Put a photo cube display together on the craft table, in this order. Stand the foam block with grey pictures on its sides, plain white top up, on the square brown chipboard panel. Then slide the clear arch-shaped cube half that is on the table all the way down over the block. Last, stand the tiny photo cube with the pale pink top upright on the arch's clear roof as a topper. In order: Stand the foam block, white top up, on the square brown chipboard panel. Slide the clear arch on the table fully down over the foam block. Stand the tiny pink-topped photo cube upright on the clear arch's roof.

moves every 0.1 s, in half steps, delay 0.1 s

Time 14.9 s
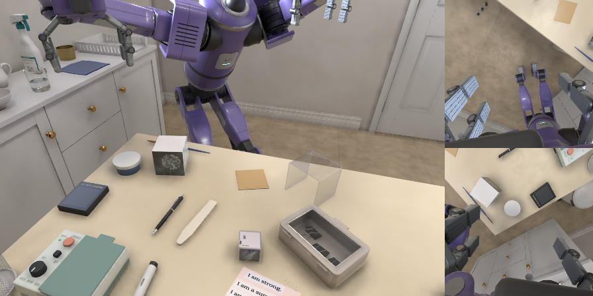C534 R429550398500600500411500454128e388526461 L561538452500600500411500455128e617501509

hold
R500504500 L500506500e504518489
R502516499e500516497 L502518499e511552469
R500532497e500530497 L500532497e515582455
R502546496e499538498 L502546496e514596450
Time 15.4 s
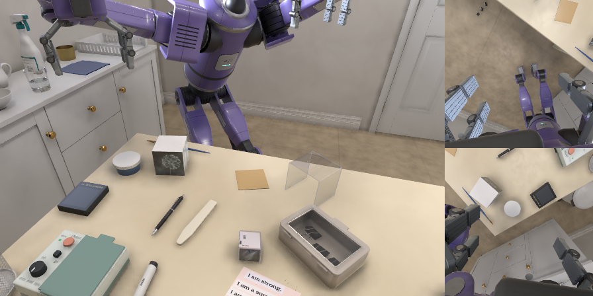C534 R429552398500600500411500454128e388527461 L561541452500600500411500455128e618506506

R502552499e498538501 L500552497503500500500e512594454
R500546500e500538500 L500546500e507576467
R498542501501500502500e500542497 L500544500e505560478
R500540500e500540497 L500542500e506548488
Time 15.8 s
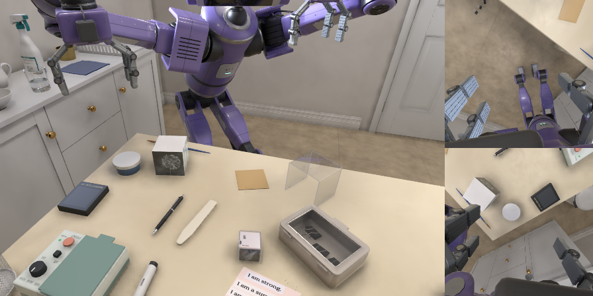C534 R429563397500600500411500454128e388536461 L561551451500600501411500455128e621526497

R502540499e500538500 L500540500e505542491
R500540500e500542500 L500540500e507542492
R498540501e500544500 L500540500e505542491
R500540500e500544500 L500538500e505542491
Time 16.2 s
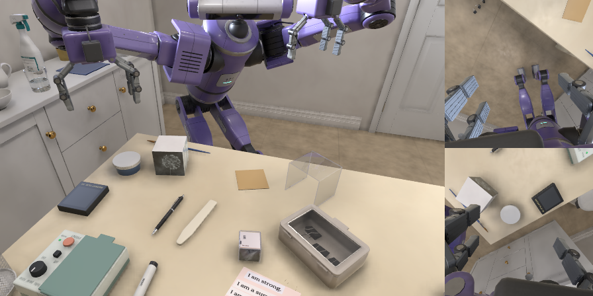C534 R429572397499600501411500454128e388545461 L561561451500600501411500455128e622536495

R500538500e500544500 L498536501e505540493
R498530501499500498500e502544499 L500532503e504538492
R498518504e502536499 L498518504497500500500e502526493
hold
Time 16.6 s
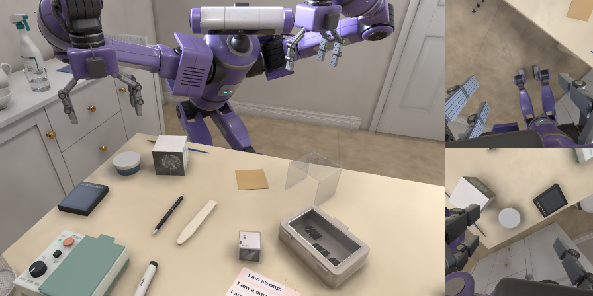C534 R429580397500600500411500454128e388554461 L561568451500600501411500455128e623545493

L500498503500500500500
hold
hold
hold
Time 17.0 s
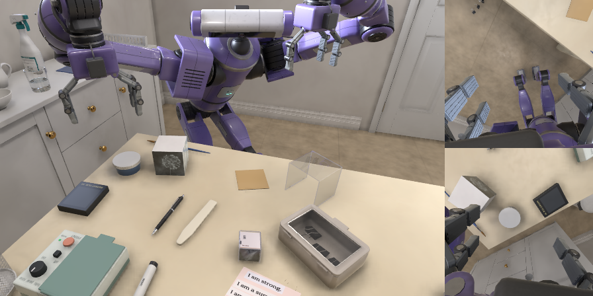C534 R429580398500600500411500454128e388556461 L561568452500600500411500455128e623546493

R517514509500508500487 L498502491500486500496
R536526520500518500500e496516498 L498500484500472500500
R554538529500526500500e495526494 L498500481500466500500
R566548532500530500500e498518494 L496500482500464500500
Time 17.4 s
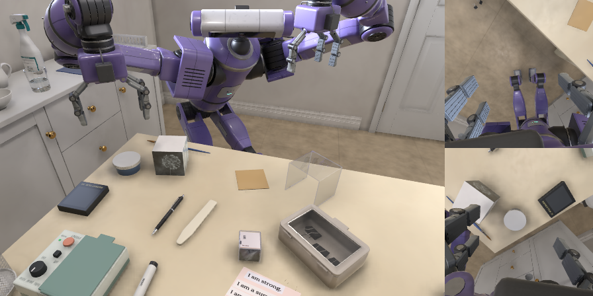C534 R434584401500600500407500463128e388558461 L561568450500600500418500443128e623545492

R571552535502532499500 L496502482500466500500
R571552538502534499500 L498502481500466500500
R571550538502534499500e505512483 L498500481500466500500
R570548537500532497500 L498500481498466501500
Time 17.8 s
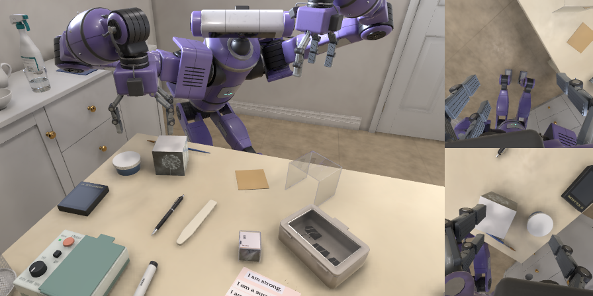C534 R450595409499600500401499487115e388560459 L560568446500600501436501423124e621544491

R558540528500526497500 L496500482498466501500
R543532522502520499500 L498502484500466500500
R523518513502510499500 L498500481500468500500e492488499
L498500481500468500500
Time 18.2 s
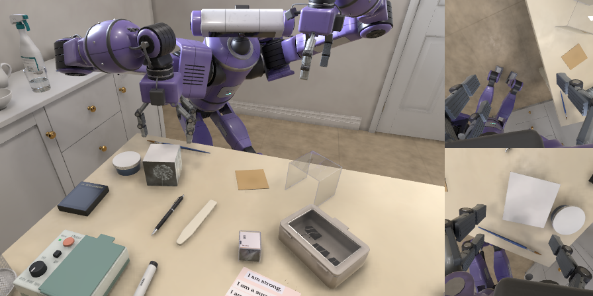C534 R461603414499600500400499505115e390562455 L560568442500600501458500409124e619542490

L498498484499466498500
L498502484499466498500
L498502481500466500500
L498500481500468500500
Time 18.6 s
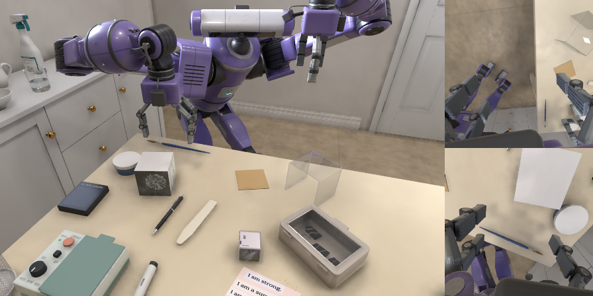C534 R461603415500600500400500505115e390562455 L559568438500600500483500401124e617540489

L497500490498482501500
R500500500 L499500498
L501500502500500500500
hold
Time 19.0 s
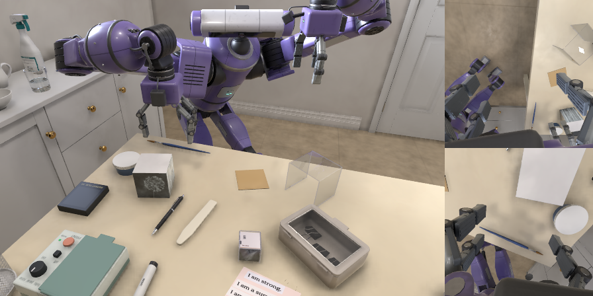C534 R461603415500600500400500505115e390562455 L559568436500600500495500400124e616539488

R499500496
R494500479
R489500460
R482500438500498500500
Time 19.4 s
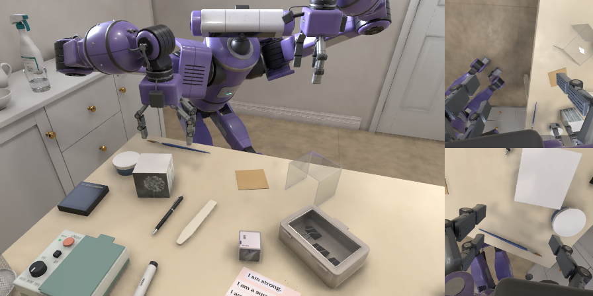C534 R460603411500600500400500505115e390562455 L559568436500600500495500400124e616539488

R478502423500498500488
R477512419500498500500
R479522425498496501500
R484538451
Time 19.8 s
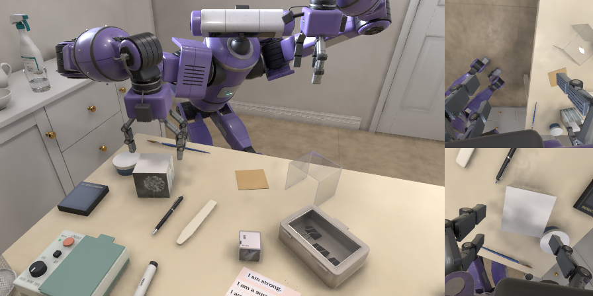C534 R455605395500600501400500504114e393562450 L559568436500600500495500400124e616539488

R494552479
R498550494497500500500e494508505 L500500500
R500536500e494508505
R500518500e495506504
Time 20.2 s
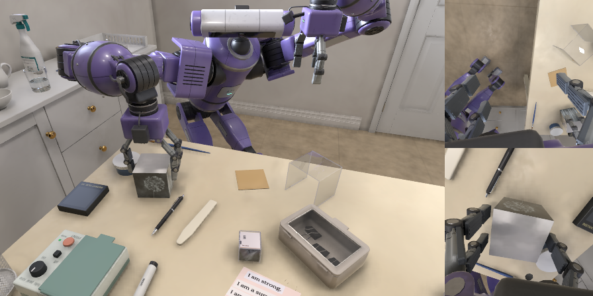C534 R454615391500600501400500503103e394563449 L559568436500600500495500400124e616539488

R500506500
hold
R500500500500500500478
hold
hold
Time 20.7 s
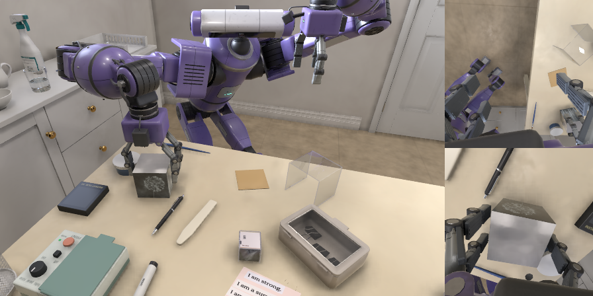C534 R454616391500600500400500503103e394564449 L559568436500600500495500400124e616539488

hold
hold
hold
hold
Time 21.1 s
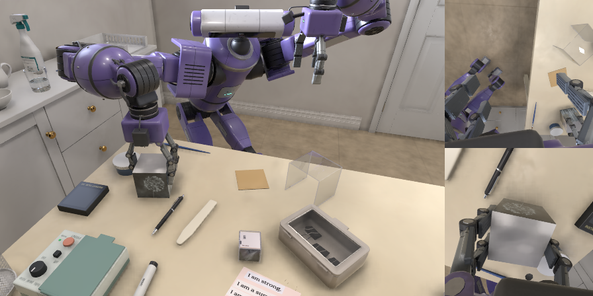C534 R454616391500600500400500503082e394564449 L559568436500600500495500400124e616539488

hold
R500476500
R500450500
R500440500
R500448500
